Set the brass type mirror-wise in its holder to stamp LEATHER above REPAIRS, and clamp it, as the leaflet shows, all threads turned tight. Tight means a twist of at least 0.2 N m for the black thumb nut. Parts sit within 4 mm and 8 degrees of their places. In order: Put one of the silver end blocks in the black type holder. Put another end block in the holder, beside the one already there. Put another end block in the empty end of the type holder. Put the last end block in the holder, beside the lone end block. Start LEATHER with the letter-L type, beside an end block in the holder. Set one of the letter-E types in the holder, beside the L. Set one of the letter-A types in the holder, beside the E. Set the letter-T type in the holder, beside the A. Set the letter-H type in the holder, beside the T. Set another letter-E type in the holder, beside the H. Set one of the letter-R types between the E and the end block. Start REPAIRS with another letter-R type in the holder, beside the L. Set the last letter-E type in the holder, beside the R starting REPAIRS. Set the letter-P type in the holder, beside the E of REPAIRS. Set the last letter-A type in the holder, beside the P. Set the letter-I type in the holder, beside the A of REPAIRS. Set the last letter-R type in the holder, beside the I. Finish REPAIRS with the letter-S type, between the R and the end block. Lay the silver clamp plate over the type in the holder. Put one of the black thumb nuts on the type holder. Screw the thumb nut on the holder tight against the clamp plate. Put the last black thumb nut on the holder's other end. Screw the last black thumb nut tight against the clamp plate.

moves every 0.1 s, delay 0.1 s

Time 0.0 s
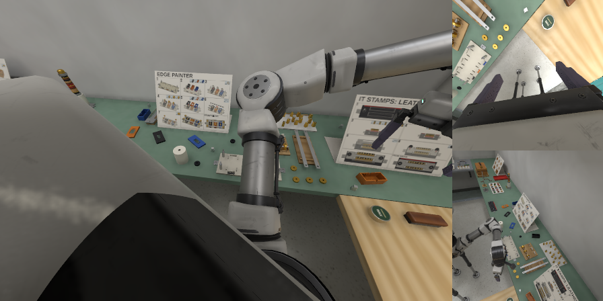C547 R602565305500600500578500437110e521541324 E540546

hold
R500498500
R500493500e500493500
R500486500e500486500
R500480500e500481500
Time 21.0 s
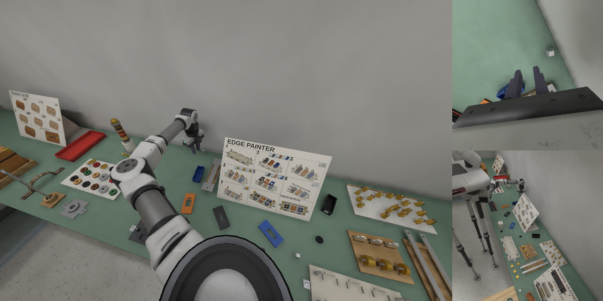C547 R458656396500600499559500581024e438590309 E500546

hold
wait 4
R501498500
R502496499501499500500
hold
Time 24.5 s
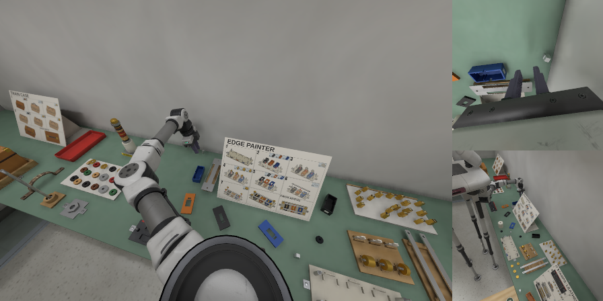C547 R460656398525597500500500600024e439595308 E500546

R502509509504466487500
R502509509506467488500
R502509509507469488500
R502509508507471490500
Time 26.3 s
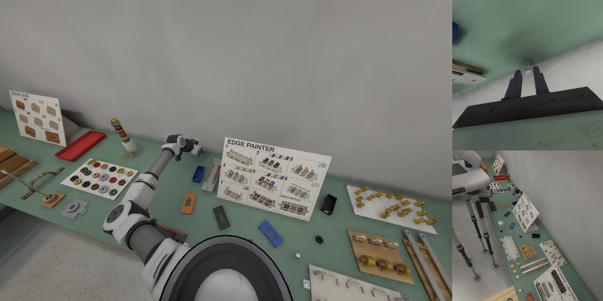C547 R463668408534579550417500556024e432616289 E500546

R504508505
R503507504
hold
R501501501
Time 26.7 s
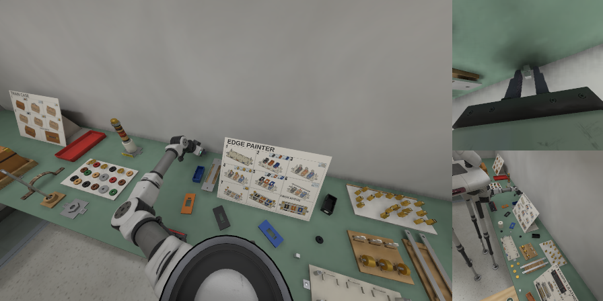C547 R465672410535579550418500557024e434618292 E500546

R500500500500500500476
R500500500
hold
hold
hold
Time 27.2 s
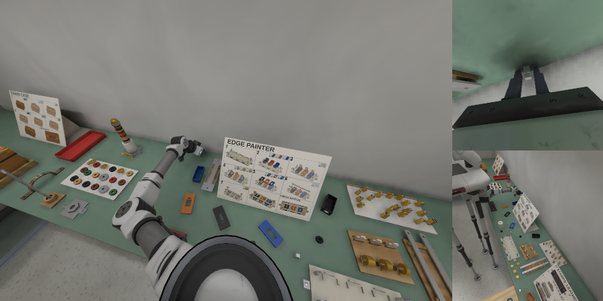C547 R465672410535579550418500557019e434618292 E500546

hold
hold
hold
R499496499
R496492497
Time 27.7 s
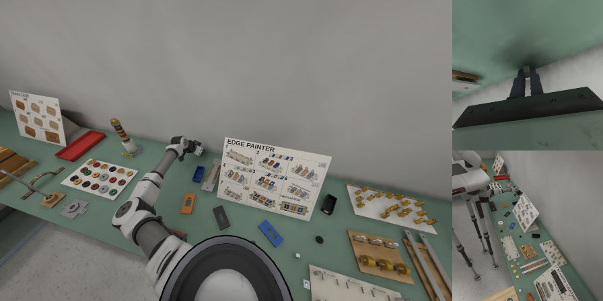C547 R465672410535579550418500557011e434618292 E500546

R490491492
R483492486
R475494480
R469497476
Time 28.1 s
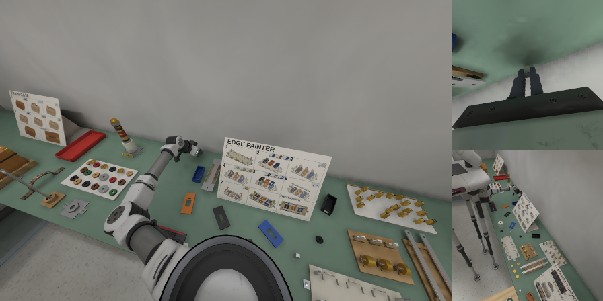C547 R460668406534579550418500557011e431617288 E500546

R467500474
R468502474
R473505478
R480507483
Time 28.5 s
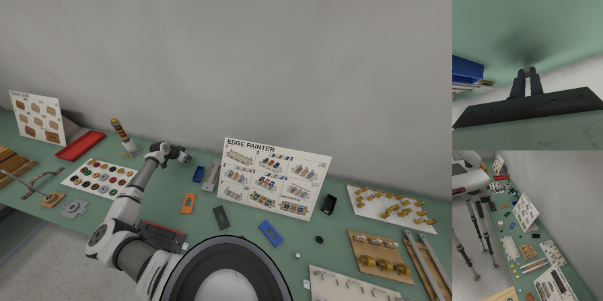C547 R446668394534579551418500557011e426618276 E500546

R488507490
R494507496
R497506499
R499504500
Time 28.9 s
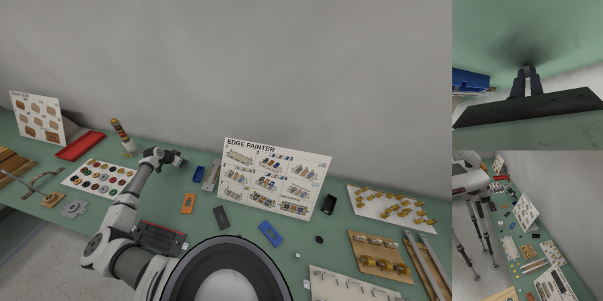C547 R441672390535579550418500557011e425619271 E500546

hold
hold
hold
R500500500500500500513
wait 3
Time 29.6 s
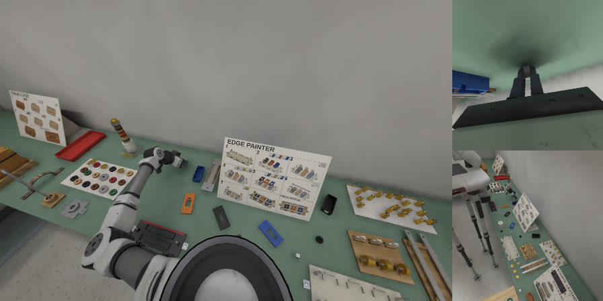C547 R441672390535579550418500557011e426620271 E500546

hold
hold
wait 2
R498496497
R496492494
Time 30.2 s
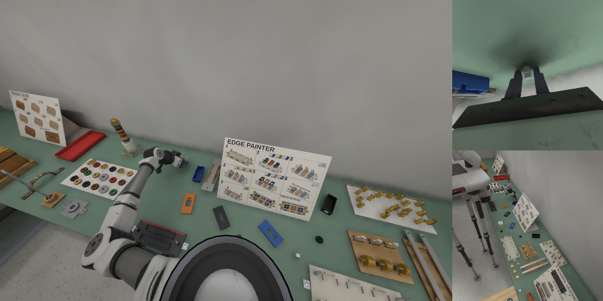C547 R441672390535579550418500557024e426620271 E500546

R495488493
R495487493500501501500
R497488496497509502500
R499490500494517504500
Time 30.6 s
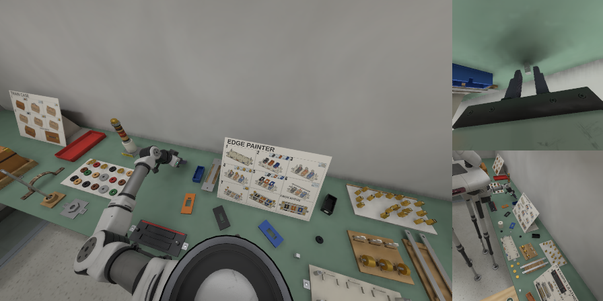C547 R439668388534579550418499557024e424618268 E500546

R500492503493524507500
R500493503493528509500
R500493503493531512500
R500494503493534514500
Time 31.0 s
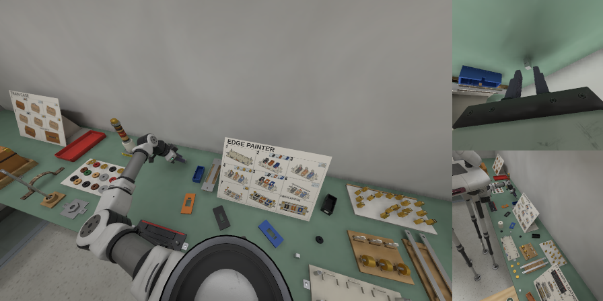C547 R439664388540587529442500581024e425608281 E500546

R501494503495535515500
R500494504497536515500
R499494504499536515500
R500495504501535515500
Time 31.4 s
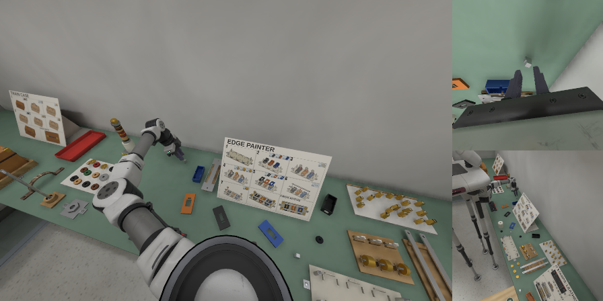C547 R439661390529596504491499600024e431598298 E500546

R500496503502532514500
R500497503504529513500
R500497503505525510500
R500497502504521508500
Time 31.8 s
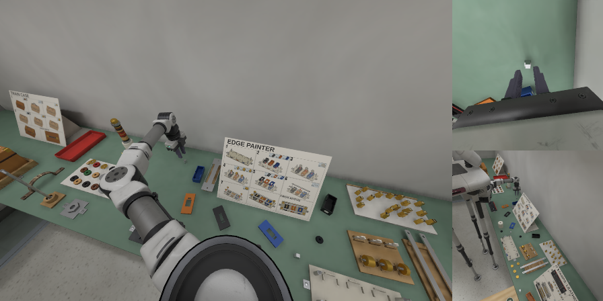C547 R439659391507600497540500592024e434592303 E500546

R500499501502512505500
hold
R500500500
hold
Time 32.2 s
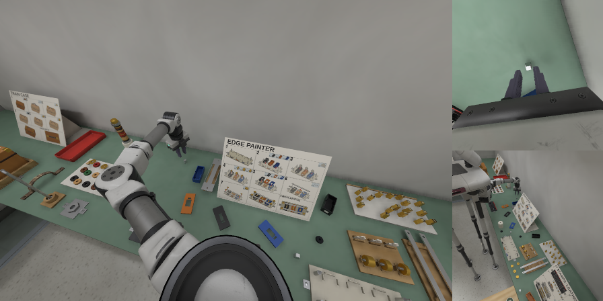C547 R439658392499600500557500582024e433590302 E500546

hold
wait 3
R504513497500501499500
R507524495500502499500
R505522496
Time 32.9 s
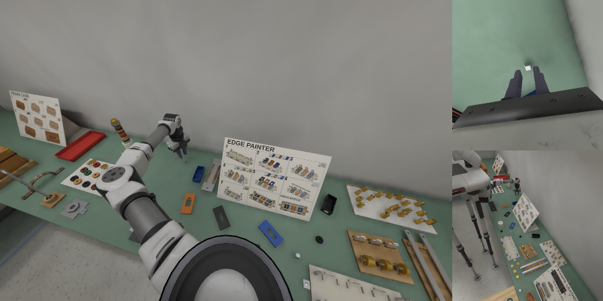C547 R440662391500600500558500582024e433591302 E500546

R501514499
R499510500
R500510500
R500508500
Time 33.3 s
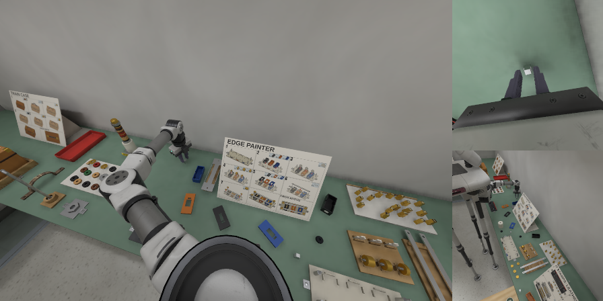C547 R440668390500600500558500581024e433595302 E500546

R500505500e501507499
Re500504498
R500501500
hold
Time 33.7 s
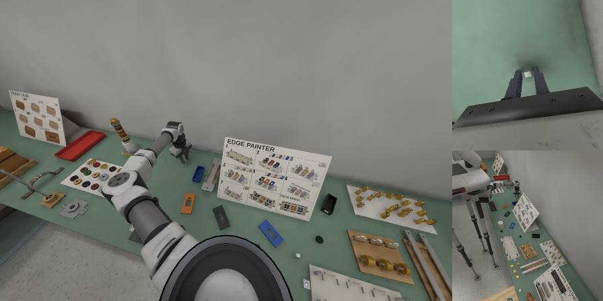C547 R440670390500600500558500581024e433597302 E500546

R500500500500500500476
hold
hold
hold
hold
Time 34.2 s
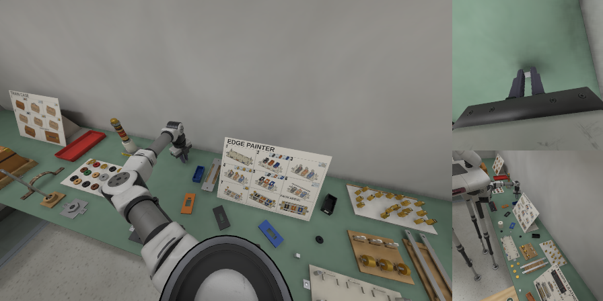C547 R440670390500600500558500581012e433597302 E500546

hold
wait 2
R500483499
R497466496500499500500
R487462482500495500500
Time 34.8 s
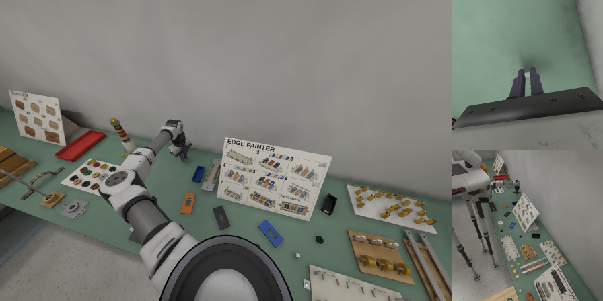C547 R440665390500600500558500581012e433595301 E500546

R476467467500492500500
R470472460500490500500
R471476459500490499500
R476482466499493499500
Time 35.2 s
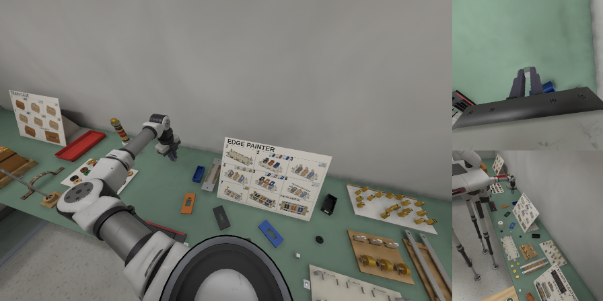C547 R430651376500600501547499588012e423587288 E500546

R482488475499496500500
R491494487
R497498495
hold
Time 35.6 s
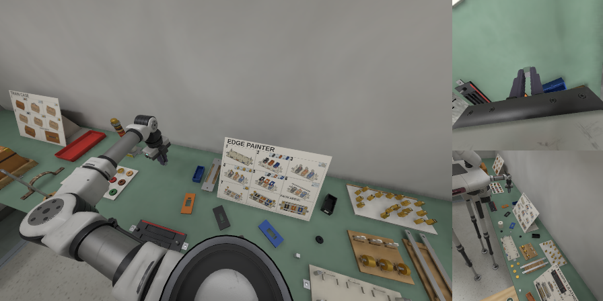C547 R424647367500600500543500590012e418584277 E500546

hold
B499499500
B495496500
B488489500
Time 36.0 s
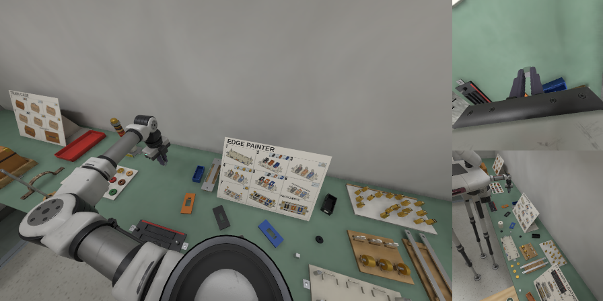C547 R424647366500600500543500590012e418584277 E500546

B480482500
B472475501
B466469501
B461465501
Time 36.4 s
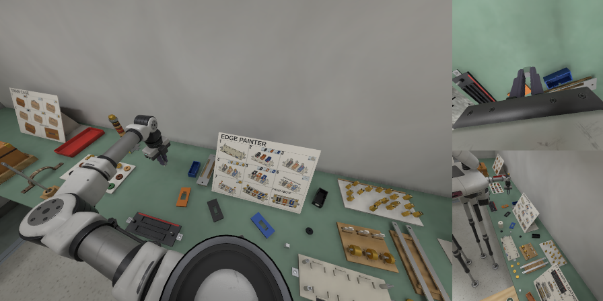C547 R424647366500600500543500590012e416584279 E500546

B458463500
B457461500
B458462501
B460464501
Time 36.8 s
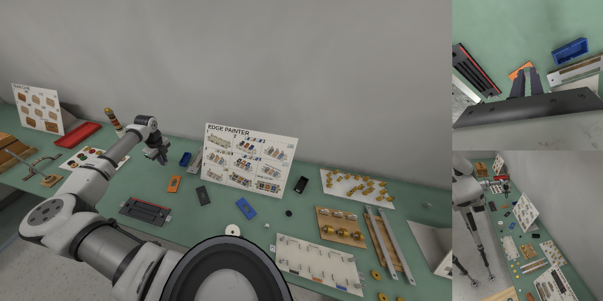C546 R424647367500600500543500590012e416584279 E500546

B464468500
B469473500
B476479500
B484486500
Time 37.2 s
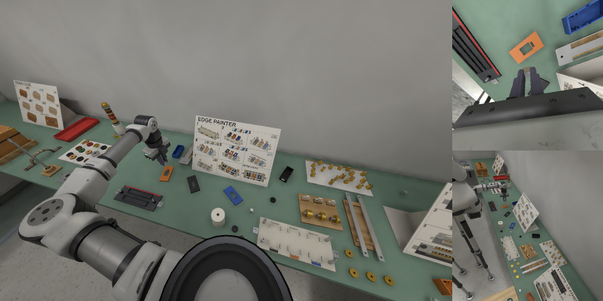C546 R424646367500600500543500590012e416584278 E500546

B493493500
hold
hold
hold
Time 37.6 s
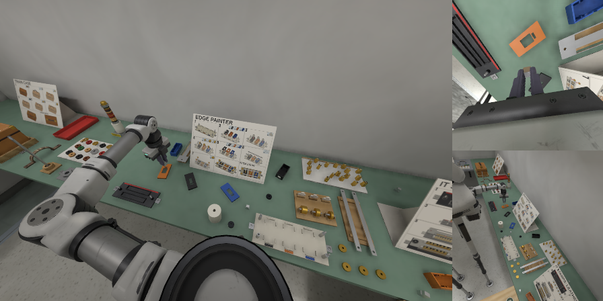C547 R424647366500600500543500590012e418584276 E500546

hold
hold
hold
R491505488500498500500
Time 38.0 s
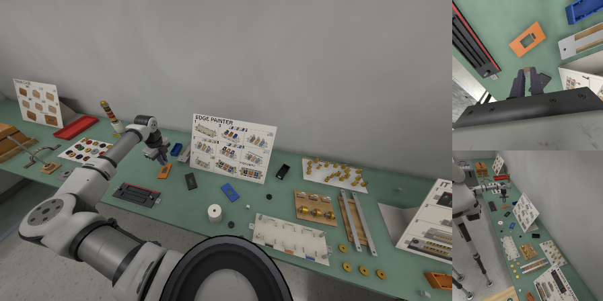C547 R424647367500600500543500590012e418584277 E500546

R482509474500496500500
R475513463500494500500
R471515458500492500500
R471516457500492500500
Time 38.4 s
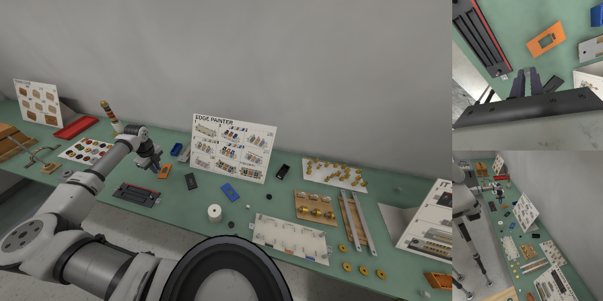C547 R416651354500600500536500593012e415586267 E500546

R473516460500493500500
R481518472499494500500
R490518485499496500500
R496512495
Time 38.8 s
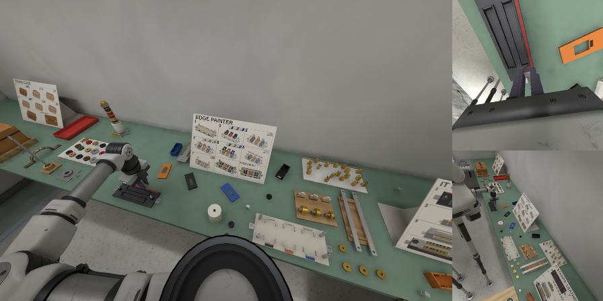C546 R407659340500600500527500596012e413589251 E500546

R499504499
hold
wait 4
R499500501
hold
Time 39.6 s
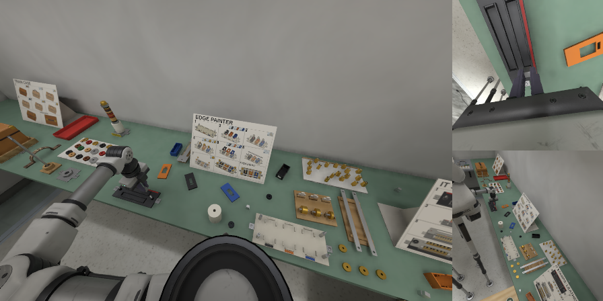C547 R406661339500600500526500597012e413590250 E500546

hold
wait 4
R499501499
R498503499
R498505499
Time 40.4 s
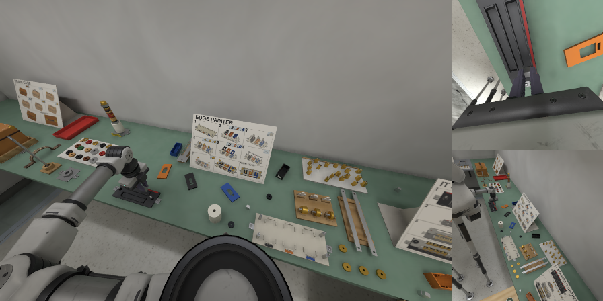C547 R405661339500600500526500596012e413590250 E500546

R499507500
R500509500
R500510500
R499508500
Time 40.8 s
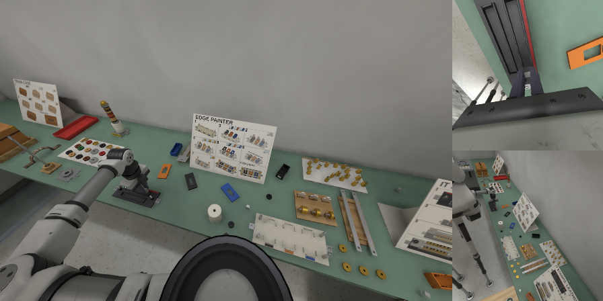C547 R405664338500600500526500596012e413592250 E500546

R500506500
R500505500
R500504500
R502503499
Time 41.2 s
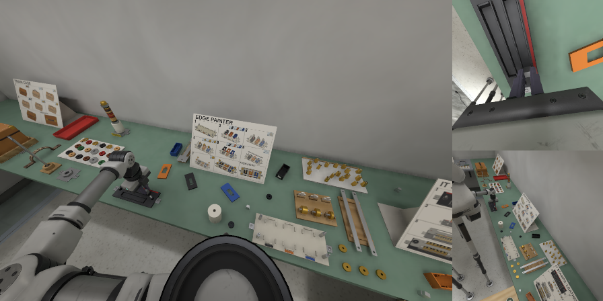C547 R405667339500600500526500597012e414593250 E500546

R504502499
R503502499
R502502500500500499500
hold
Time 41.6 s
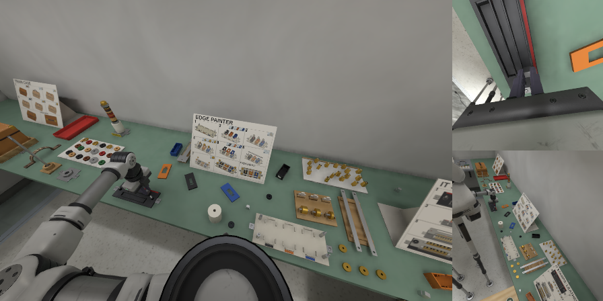C547 R406668338499600500526500597012e414593250 E500546

hold
hold
R501501499500500499510
R502501499500500499509
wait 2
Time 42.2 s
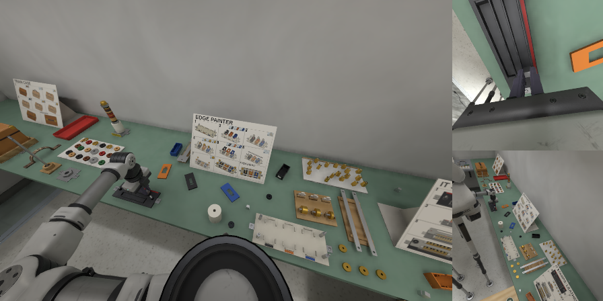C547 R406668338500600501526500597014e414594250 E500546

hold
hold
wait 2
R504482500500502500503e499494498
R512465499500504500500e498486495
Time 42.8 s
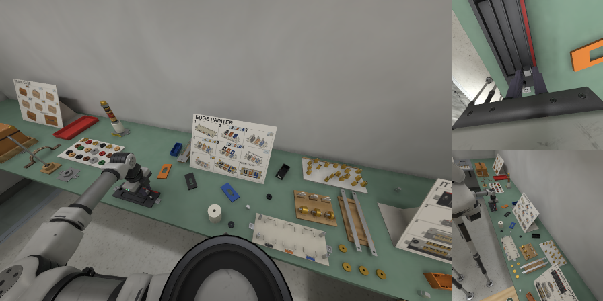C547 R406668338500600500526500597021e414594250 E500546

R531463496500506500500e498484494
R550470493500509500500
R561477492500512500500
R564482492500514500500
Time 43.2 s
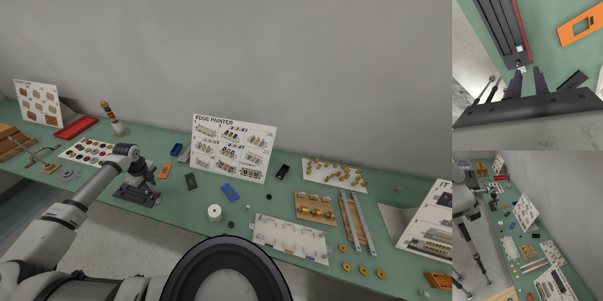C547 R419654337500600501535499594024e413588247 E500546

R565488492500516500500
R566493492499517500500e500499515
R567497492499517499500e502504523
R567499492500517499500
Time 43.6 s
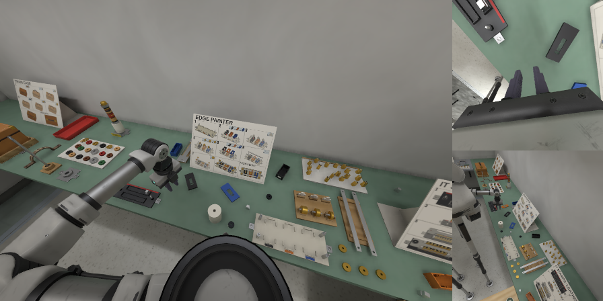C547 R447648334499600501556500583024e413585251 E500546

R567500491500518499500
R567501491500518499500
R567501492500517500500e511504547
R566502492499517500500e516506553
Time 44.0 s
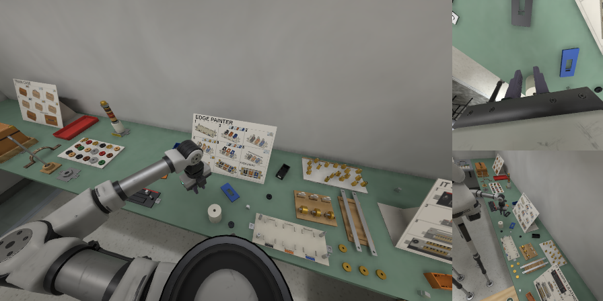C547 R477648331500600501576500565024e415585265 E500546

R566504492499516499500e521508555
R566507491500514499500e528509557
R564510491500513499500e535510557
R559513492500511500500e538512553
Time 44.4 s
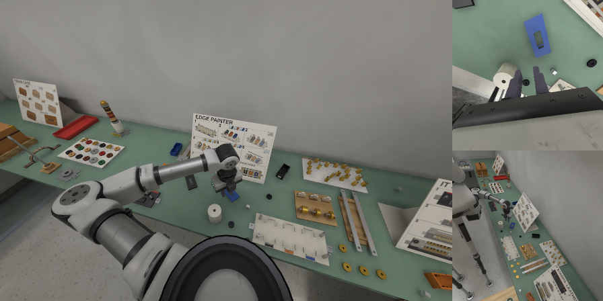C547 R506649327500600500589500546024e424588290 E500546

R543518495500508500500
R525520497500505499500
R510512499
hold
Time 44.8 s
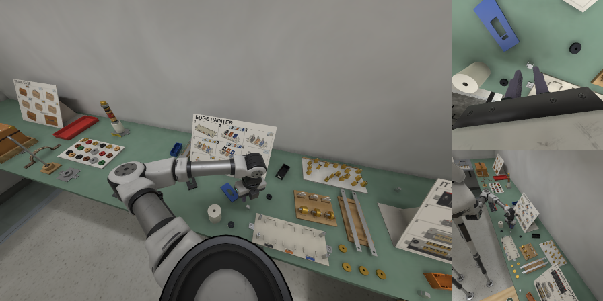C547 R525657325500600500594500534024e437593307 E500546

R500500500
hold
hold
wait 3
R500502499500512500500
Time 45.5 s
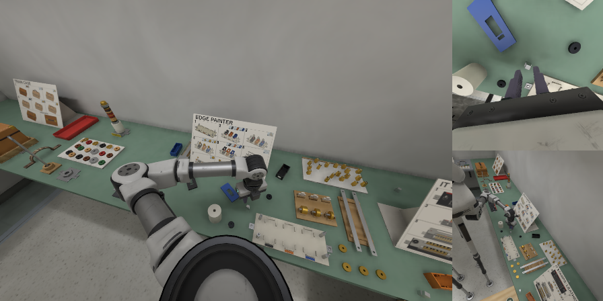C547 R525658325500600500594500534024e437594307 E500546

R500504497500524500500
R501506497500528500500
R501509497500528500500e502498502
R501513497500527500500e503501502
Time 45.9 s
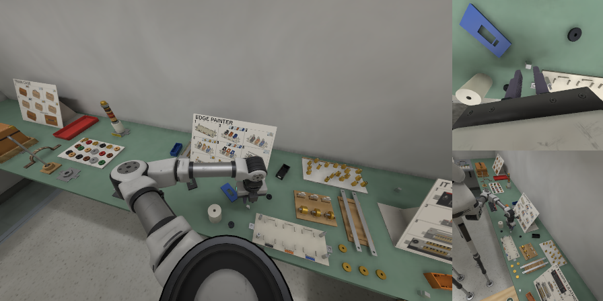C547 R526659324500600500600500506024e438592308 E500546

R500515497500525500500e501501501
R500513498501516500500e502502501
R500511499
R500511500
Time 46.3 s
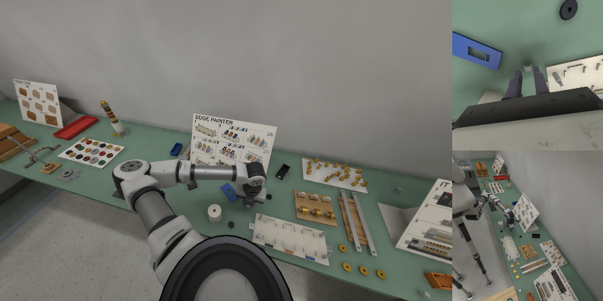C547 R526665323500600500596500472024e438592308 E500546

R500510501
R501507500
R501504499500500500476
R500502500
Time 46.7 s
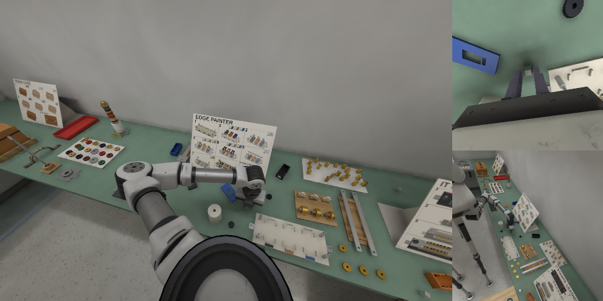C547 R526669323500600500596500471024e439594308 E500546

hold
hold
hold
hold
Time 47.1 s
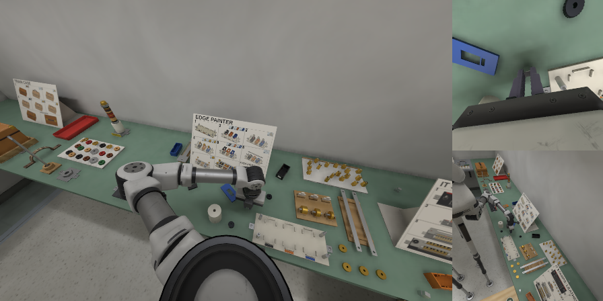C547 R526670323500600500596500471012e439594308 E500546

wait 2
R498483500500499500500
R493465500500497500500e492484494
R475460501499492500500
R456464503499486500500
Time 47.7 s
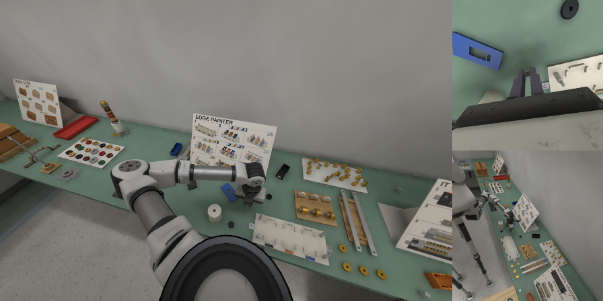C547 R525662323500600501596500473012e437591307 E500546

R445470504500482500500
R441476504500480501500
R438483504499478501500e470489440
R437488505499477500500
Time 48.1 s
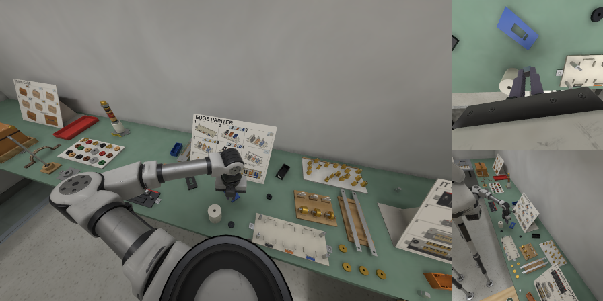C547 R503649324500600500600500498012e422581286 E500546

R436493505500475500500
R436497505500474501500
R436499505500474501500e492498453
R436500505500473501500e495502458
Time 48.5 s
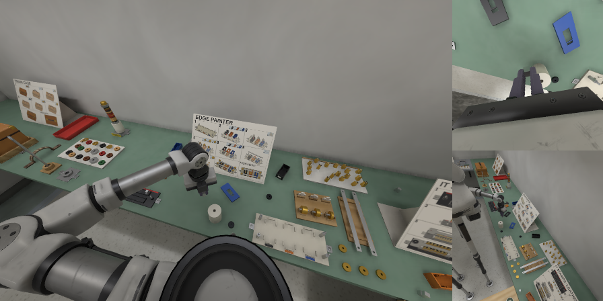C547 R475645326501600500594499535012e414578260 E500546

R436501504500473500500
R436501504500474500500
R436502505500475501500
R437506505500476501500
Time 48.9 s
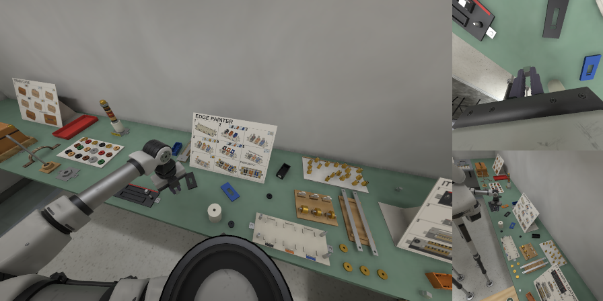C547 R447644327501600500572499569012e413577244 E500546

R437509505500477501500
R437512504500479501500
R440516504500481500500
R447521504500484500500
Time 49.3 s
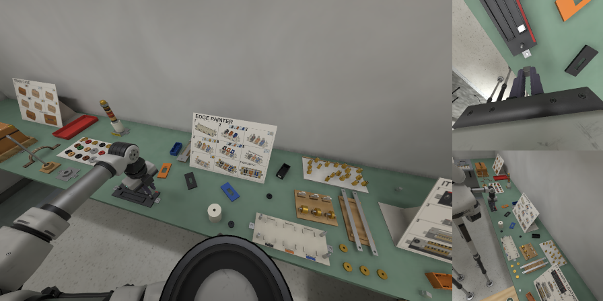C547 R419648329500600500544500590012e413579240 E500546

R465525503500489501500e500516506
R484526502501493501500e501518502
R496517502501497501500
R500506501
